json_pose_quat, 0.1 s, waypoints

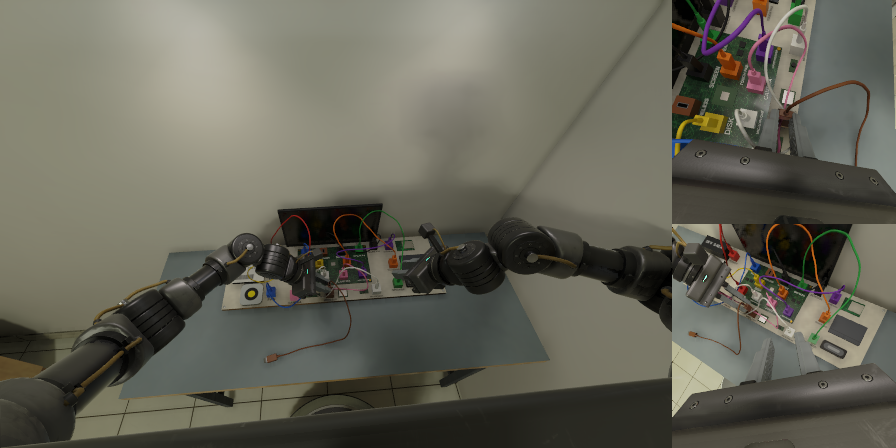R 438 -198 224, 45 37 -81, 64 -77 0, 29. L 488 -8 65, 1 -62 -79, -100 0 -2, 16. Base. Head -5 52. Camera 123 -6 826, 62 -5 -79, -9 -100 0
{"right": {"position": [0.438, -0.198, 0.224], "rotation": [0.103, -0.895, -0.321, -0.290], "gripper": 0.029}, "left": {"position": [0.488, -0.008, 0.065], "rotation": [0.226, 0.665, -0.671, 0.236], "gripper": 0.016}, "base": [0.000, 0.000, 0.000], "head": [-0.086, 0.906]}

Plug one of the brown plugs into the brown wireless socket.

{"right": {"position": [0.439, -0.198, 0.224], "rotation": [0.103, -0.896, -0.321, -0.290]}, "left": {"position": [0.486, -0.007, 0.066], "rotation": [0.230, 0.664, -0.674, 0.227], "gripper": 0.000}, "base": [0.000, 0.000, 0.001], "head": [-0.075, 0.903]}
